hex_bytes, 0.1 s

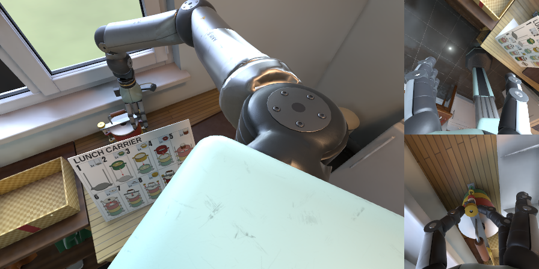R -265 606 558, 1 100 0, 25 0 -97, 21, tips 0 -21 145, 23 87 141, 0 18 146, -23 78 145. L -432 281 -29, 0 100 0, 50 0 87, 126, tips 0 76 145, 23 -74 147, 0 -74 147, -23 -74 147. Base. Head -60 54. Camera 1598, 0 81 58, 100 0 0

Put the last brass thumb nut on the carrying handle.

7FF8057FF7F77FFA9DF41800800800800800800800800800800800800800800800800800800000800800800800800800800800800800800800800800800800800
